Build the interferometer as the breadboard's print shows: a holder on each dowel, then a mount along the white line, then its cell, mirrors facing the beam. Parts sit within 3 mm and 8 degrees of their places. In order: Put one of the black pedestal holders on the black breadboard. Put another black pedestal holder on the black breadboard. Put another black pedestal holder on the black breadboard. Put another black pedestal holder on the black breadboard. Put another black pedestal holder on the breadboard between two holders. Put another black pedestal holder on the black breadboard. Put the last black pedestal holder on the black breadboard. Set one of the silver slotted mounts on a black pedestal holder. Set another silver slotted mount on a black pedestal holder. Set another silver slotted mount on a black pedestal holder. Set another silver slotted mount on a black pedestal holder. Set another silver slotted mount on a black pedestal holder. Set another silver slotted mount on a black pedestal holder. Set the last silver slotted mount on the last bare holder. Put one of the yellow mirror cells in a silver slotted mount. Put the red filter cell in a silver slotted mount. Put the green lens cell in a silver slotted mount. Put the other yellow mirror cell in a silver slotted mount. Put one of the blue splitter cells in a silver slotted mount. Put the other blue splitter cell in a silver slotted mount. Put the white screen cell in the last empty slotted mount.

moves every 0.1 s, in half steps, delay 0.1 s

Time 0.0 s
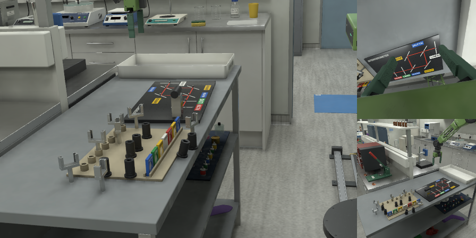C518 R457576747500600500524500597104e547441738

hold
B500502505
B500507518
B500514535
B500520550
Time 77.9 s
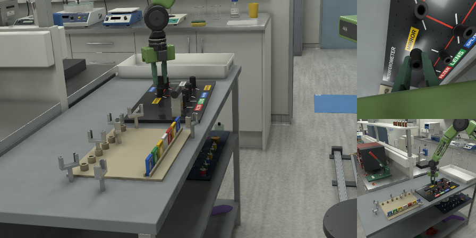C518 R479616701500600500591500540024e539454703

R511498612500504500500
R511498612500506500500
R511500614
R511502612502504500500
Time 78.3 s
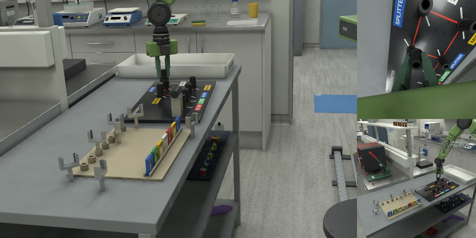C518 R481616725499600500593501537024e539453721

R511502612502504500500
R510504610500504500500
R510508606500504500500
R510516592500504500500
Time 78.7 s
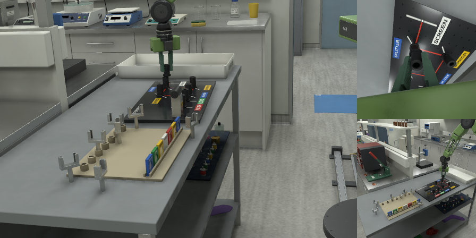C518 R484617750499600500594501534024e540453739

R507522572502504500500
R503526548
R502526526
R501516510
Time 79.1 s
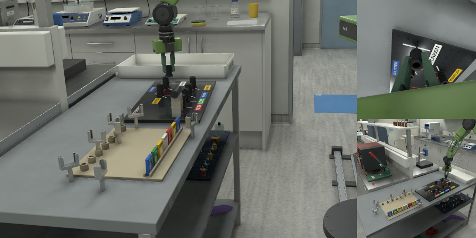C518 R485622763500600500595500532024e540457750

hold
hold
R500500500
hold
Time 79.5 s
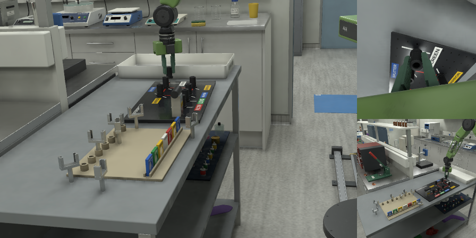C518 R485623764500600501595500532024e540458751

hold
R500510500
R500520502
R498522502
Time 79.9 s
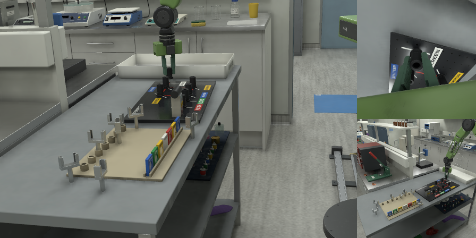C518 R485625764500600501595500532024e539459752

R500516500
R500514498
R500514500
hold
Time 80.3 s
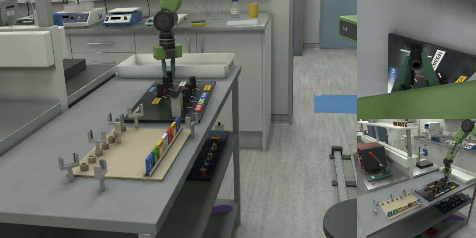C518 R485628764500600501595500532024e538462752

hold
R500500500500500500500
hold
R500500500500500500515
hold
